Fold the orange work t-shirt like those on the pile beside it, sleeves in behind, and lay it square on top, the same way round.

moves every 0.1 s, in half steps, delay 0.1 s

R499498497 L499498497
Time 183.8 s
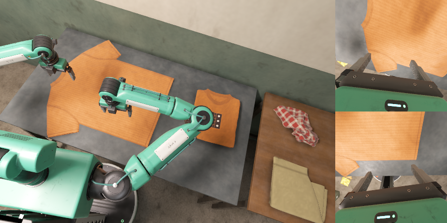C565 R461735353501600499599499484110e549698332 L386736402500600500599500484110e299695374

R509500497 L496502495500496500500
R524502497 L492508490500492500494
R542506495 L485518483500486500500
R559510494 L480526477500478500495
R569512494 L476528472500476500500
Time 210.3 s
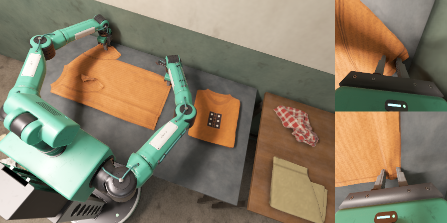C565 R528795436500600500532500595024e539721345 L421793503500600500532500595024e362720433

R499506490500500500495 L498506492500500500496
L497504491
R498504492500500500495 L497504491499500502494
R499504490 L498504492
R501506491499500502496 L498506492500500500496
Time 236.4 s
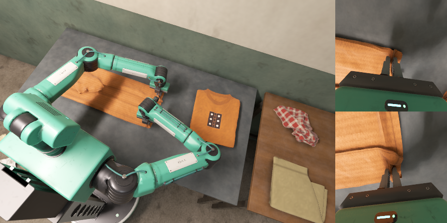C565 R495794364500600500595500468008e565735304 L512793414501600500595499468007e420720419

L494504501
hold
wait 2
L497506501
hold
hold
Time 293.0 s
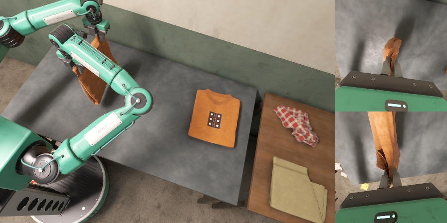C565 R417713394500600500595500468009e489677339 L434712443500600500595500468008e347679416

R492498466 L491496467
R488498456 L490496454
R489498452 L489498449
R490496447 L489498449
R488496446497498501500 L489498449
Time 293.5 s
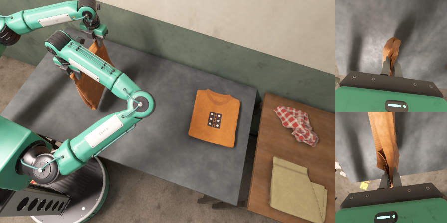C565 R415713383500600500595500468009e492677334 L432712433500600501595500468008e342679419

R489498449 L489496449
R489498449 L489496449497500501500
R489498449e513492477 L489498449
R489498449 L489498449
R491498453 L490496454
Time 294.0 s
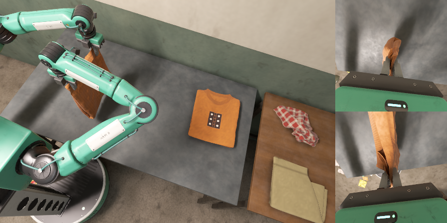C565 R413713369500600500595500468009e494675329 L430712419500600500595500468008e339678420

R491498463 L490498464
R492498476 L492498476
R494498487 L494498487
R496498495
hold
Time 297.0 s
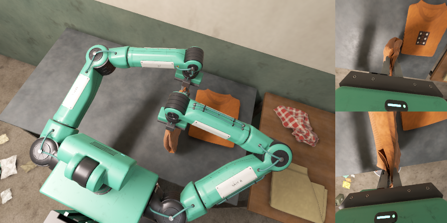C565 R525713325500600499595500468009e609674290 L542712375500600500595500468008e453678384

B502483500
B501492500
hold
hold
hold
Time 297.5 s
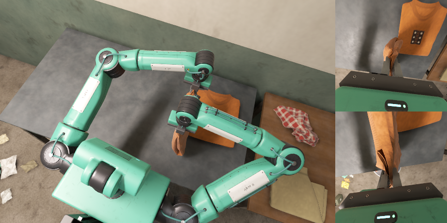C565 R531713324500600499595500468009e613674289 L547712374500600500595500468008e457678382

hold
hold
hold
hold
hold
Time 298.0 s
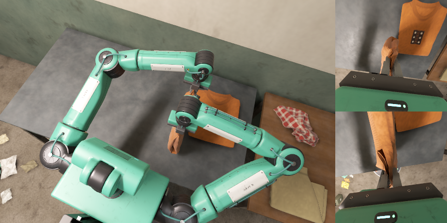C565 R531713323500600499595500468009e614674288 L548712373500600500595500468008e457678382

hold
hold
hold
hold
hold
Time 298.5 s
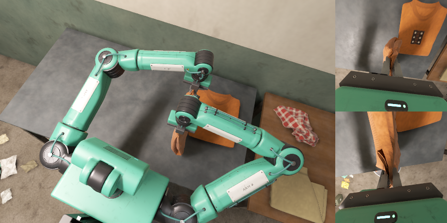C565 R531713324500600499595500468009e614674288 L548712373500600500595500468008e457678382

hold
hold
hold
hold
hold
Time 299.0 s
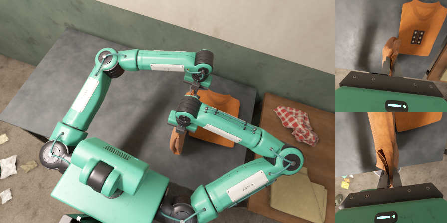C565 R531713324500600499595500468009e614674288 L547712373500600500595500468008e457678382

hold
hold
B501498500
B503489500
B506476500
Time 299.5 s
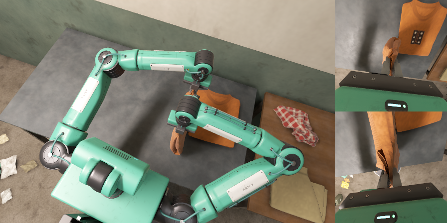C565 R531713324500600499595499468009e616674288 L548712373500600500595500468008e459678382

B508463500
B511452499
B513446499
B514443500
B513444500
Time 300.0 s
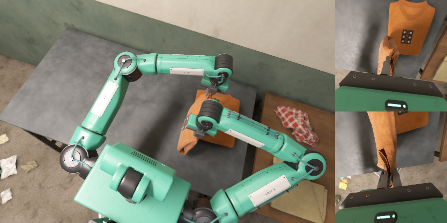C565 R556713319500600499595500468009e642674283 L573712369500600500595500468008e486678377

L493496500 B512449500
B510458499
B508469499
B504483500
hold
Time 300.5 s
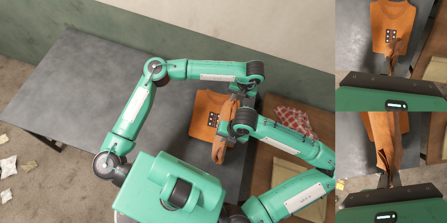C565 R580713314500600499595500468009e662674279 L597712364499600500595500468008e506678373

hold
hold
hold
hold
hold
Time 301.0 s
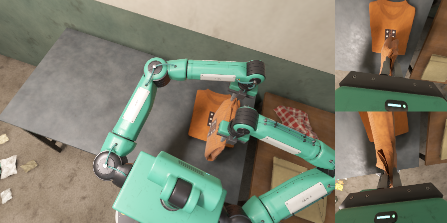C565 R579713314500600499595500468009e662674279 L596712364500600500595500468008e506678373

hold
hold
hold
hold
hold
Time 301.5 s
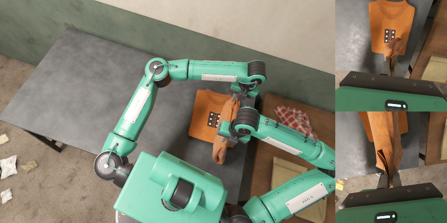C565 R579713314500600499595500468009e662674279 L596712364500600500595500468008e506678373

hold
hold
hold
hold
R499498497500496500500 L493498500500496500500
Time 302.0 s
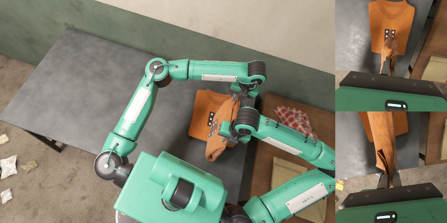C565 R579713314500600499595500468009e662674279 L596712364500600500595500468008e506678373

R502498497503492499500 L490498501500492500500
R506498494503490499500 L487498501500488500500
R509498494500488500500 L486498500503486499500
R509500494500484500500 L484498499503484499500
R511500495500482500500 L481500499500484500500
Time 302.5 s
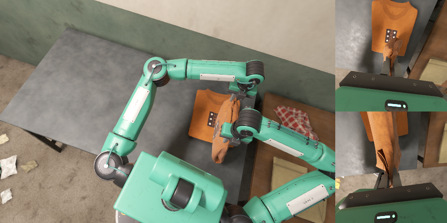C565 R582713313500600500597500477009e664676276 L594712364500600501597500477008e503678374

R513498494500480500500 L478500500498482499500
R516498494500478500500 L476498500500478500500
R518500495500476500500 L472498498500474500500
R518500495498474499500 L472498495500472500500
R519500496499470497500 L470500494500472500500
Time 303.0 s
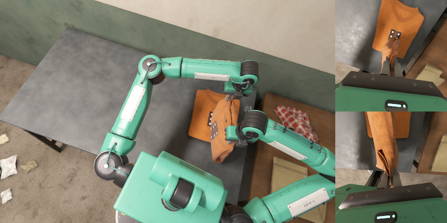C565 R587713312500600500600500497009e667681273 L588712365500600501600500497008e497677376

R523498498501468498500 L467500495500470500500
R524500500500470500500e513508473 L468498493498468499500
R523500501500470500500e512496467 L468498490500468500500
R522498503501468498500e508500477 L467500488499468502500
R522498503501468498500 L468498486500468500500
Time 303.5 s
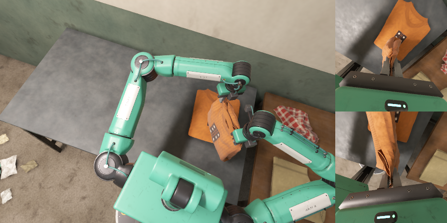C565 R593714313500600500597500526009e670682266 L580713363500600501597500526008e490676378

R523500506500468500500 L470498487500468500500
R522500507500468500500e506506484 L471500485500468500500
R519500511500468500500e502492482 L472500481498468499500
R518498509501468498500e503498488 L472498481498470499500
R517498511501468498500 L472498481500470500500
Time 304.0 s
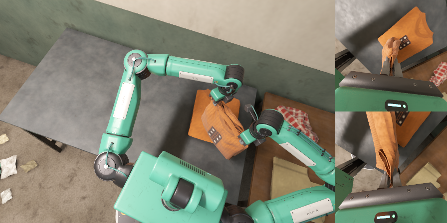C565 R600714315499600500585501553009e672683262 L573713359500600500584500554008e483674379

R517500514501470498500 L473500479500468500500
R517500514500470500500 L476500479500468500500
R514498514500468500500e501500496 L477498477500470500500
R513498516501468498500e499490494 L477498473500468500500
R513498516501468498500e498494499 L477498473500468500500
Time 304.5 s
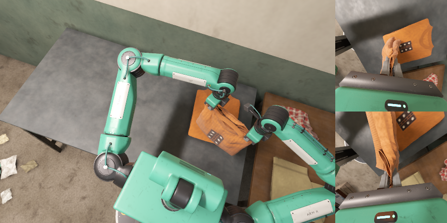C565 R605714319499600500565500576009e673685261 L567714353500600500565500576008e479672379

R510498517500470500500e498502506 L481498475500470500500
R508500517500472500500 L484500477500472500500
R506500516501474498500 L486500478500474500500e491486496
R506500513501478498500 L487500479498478499500e493488496
R504498512500480500500 L487498479500480500500
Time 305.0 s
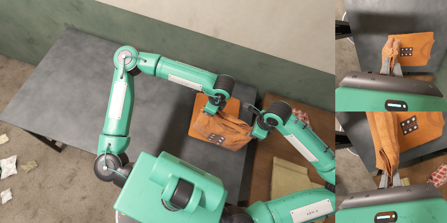C565 R609715324500600500543500590009e673686262 L563714347500600500543500590008e476668378

R502498511500482500500e497494505 L489498481500482500500
R502498511501484498500e496486502 L491498484500484500500
R499498509501486498500e496486502 L492498487500484500500
R498498506500488500500 L493498488500488500500
R499498504500490500500 L495500489498492499500
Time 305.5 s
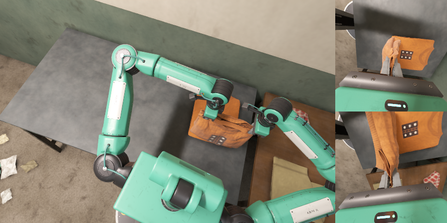C565 R610715327500600500529500596009e672684263 L561714343499600500528500596008e476666377

L497500493498494499500
R497498501
hold
hold
hold
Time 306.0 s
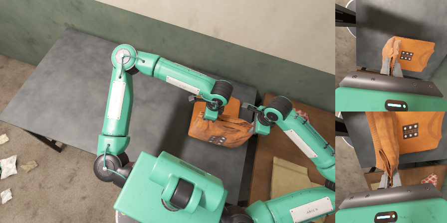C565 R610715328500600500526500597009e672684263 L561714342500600499526501597008e475666377

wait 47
R496500495 L496500495
R496504492 L494504491
R495508489 L493508488501500498500
R494510487500498500500 L495510489
R495512489 L494512491
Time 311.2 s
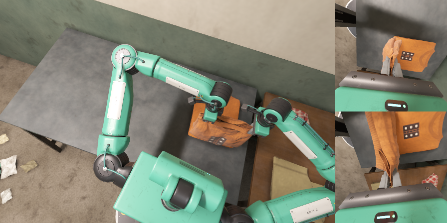C565 R610717326500600500526500597009e672685262 L560716340500600500526500597008e475666377

R496516492 L496514492
R497520501 L498518499
R500522507 L500522507
R503522521 L501524520
R504526529 L503526531
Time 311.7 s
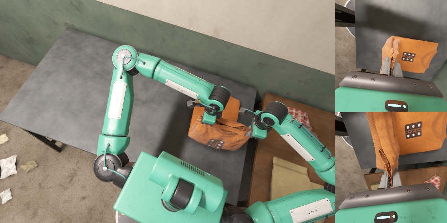C565 R610722326499600500526500597009e673688262 L561721341500600500526500597008e476669379

R505528535 L505528535
R505530535498498499500 L507532533
R508532534e493510524 L507534533497498501500
R507532536497500501500e493510524 L507534536
R508534539496500502500e491512528 L508534539497500501500
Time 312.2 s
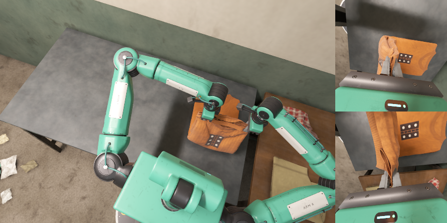C565 R612731336500600498525502597009e672691268 L563730351499600498525502597008e475676381

R508536539496500499500e492518530 L508536539497500501500
R508536539496500499500e490520532 L508538539496500499500
R508538539e489518531 L508536539496500499500
R508536539497498501500e489518531 L508536539497500501500
R508536539496498502500e487520534 L508536539497498501500
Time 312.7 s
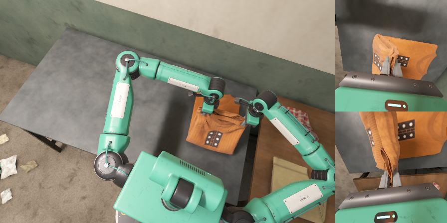C565 R615742347499600494526506596009e669696276 L566741362499600494526506596008e476684383

R509536537497500501500e486516532 L509536537497498501500
R508536534497500501500 L507536536494500501500
R507532536497500501500 L507532536
R507532536494500501500 L507532536497500501500
R507532533 L508534534494500501500
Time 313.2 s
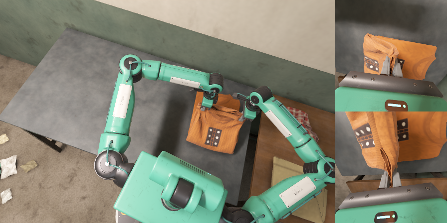C565 R618752358497599490525510596009e666700284 L569751372498600491526510596008e478691384

R507532533497498501500 L507534533
R507530533497498501500 L505530532497498501500
R504528529497500501500 L505526528497498501500
R505524525497500501500 L505524525497500501500
R504522522497500501500 L504522522497500501500
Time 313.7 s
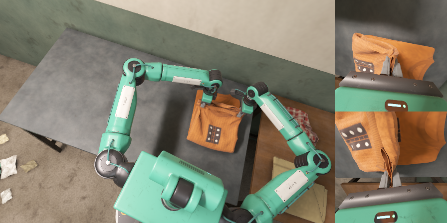C565 R620761367496599486525514596009e661705291 L571760381497599486525514596008e481698385

R505516518497500501500 L504518519
R502514516497500501500 L502514516497500501500
R502510511 L501510513
R502508508e492502516 L501508510
Re493500510 L501504503500498500500
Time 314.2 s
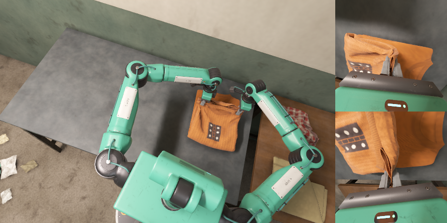C565 R622766372496599484525517595009e659706295 L572765387496599484526516595008e482701385

hold
R498498499
hold
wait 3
R499496497 L500498500
hold
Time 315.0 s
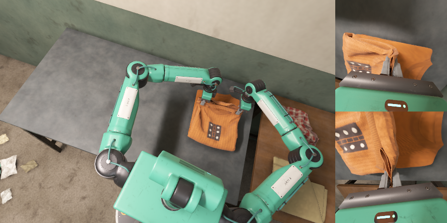C565 R622766373496599484525517595009e659706295 L572765387496599484525516595008e483701385

hold
R498498499
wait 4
R499502502497498501500 L499500502
R501506506 L501504506497500501500
R502508511 L503510509
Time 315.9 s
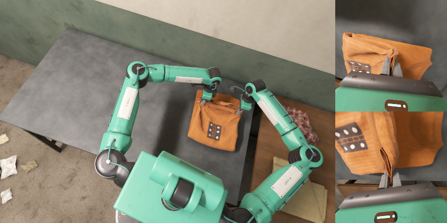C565 R622766373495598483525518595009e658707296 L573765387496599484525517595008e484701385

R503512514497500501500 L503512514
R503514517 L503514517497500501500
R504516519497500501500 L504516519
R505516521497500501500 L505518521497498501500
R505518521 L505518521497500501500
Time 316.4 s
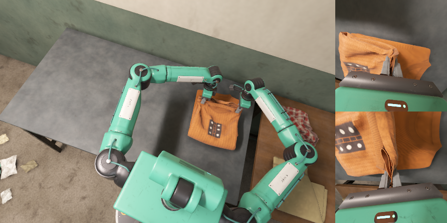C565 R624771378495598480525520595009e654709300 L574770392495598481525519595008e487705384

R505518521497498501500 L505518521497500501500
R505518521 L505516521497500501500
R505516521497500501500 L505516521497500501500
R505516521497500501500 L504516519497498501500
R505516521497500501500 L505516521497498501500
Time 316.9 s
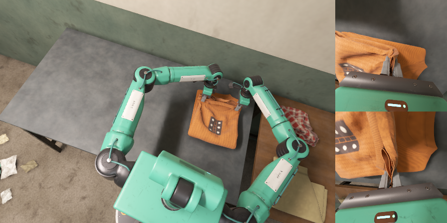C565 R626776384494597478524523594009e649713306 L576775398494597478525523594008e492709383

R505516521497500501500 L505516521497500501500
R504514519497500501500 L505514518497500501500
R502512516497500501500e468504529 L502512516
R502508511 L502508511
R502504508498498499500 L502506508500500500500
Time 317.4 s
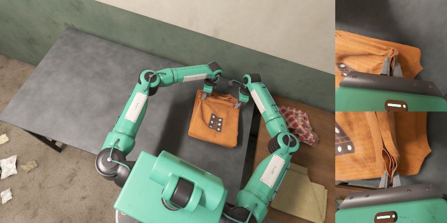C565 R627781390493597475524526593009e643714312 L578779403494597475525525594008e496712381

R501502503 L499502504
R498500499500500500500
hold
hold
hold
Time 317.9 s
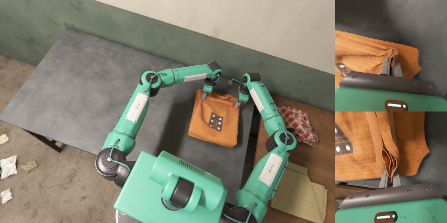C565 R627781390493596474524527593009e642714312 L578780404494597475525525593008e497713381

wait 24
R499500502 L499500502
R501502506 L500502507
R502504508 L501504510
R503504509 L502504511499498502500
R502504511501500498500 L502504511
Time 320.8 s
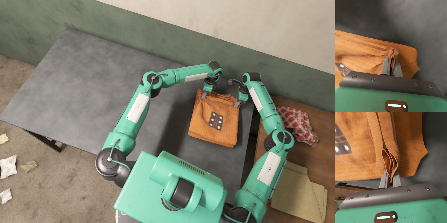C565 R628782393493596474524527593009e639715314 L579781407493597475525526593008e499713380

R501504510 L502504511
R502502508 L501504510
R503502507 L500504507
L499502504
hold
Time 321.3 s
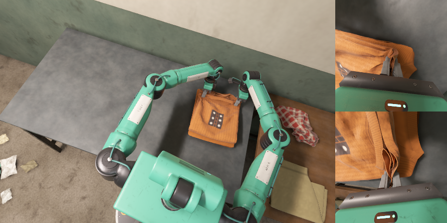C565 R629783395494596475524526593009e636716316 L580782409493596474524527593008e502714379

hold
hold
R499498502503500499510 L499498502503500499510
R499496504506502499523 L498498506507500497524
R500494507508502498500 L500496507508500496500
R500494507508500498514 L500492507508500498514
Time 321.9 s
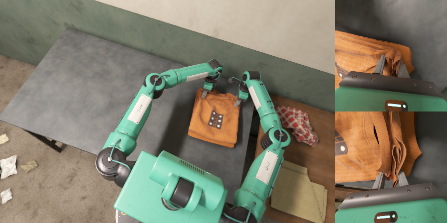C565 R629783396494597478526523594032e637716316 L580782411495597478525523594032e501714379

R501492506511498498500 L501492506511500498500
R503492507514500497513 L501494506512500496514
R502492508515500496500 L500494507512500496500
R500494507512500496513 L500494507514500497512
R501494506512500496500 L501494506515502496500
